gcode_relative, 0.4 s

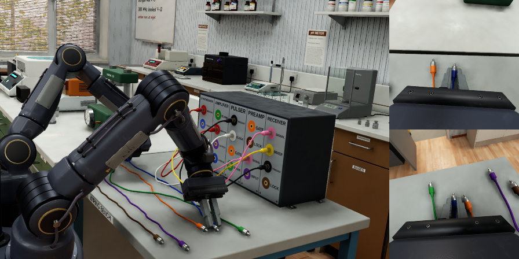R 462 -260 16, -9 -70 -71, -99 13 0, 12. L 481 351 16, 4 70 -71, 100 -6 0, 12. Base. Camera -159 -1134 496, 52 83 -22, 85 -52 7

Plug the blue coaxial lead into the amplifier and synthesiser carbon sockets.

T1 G91 G1 X1.5 Y10.7 Z23.4 A0.2 B-0.4 C2.6 S0.0
T2 G91 G1 X1.3 Y-8.5 Z17.1 A-0.2 B-0.6 C-2.0 S0.0
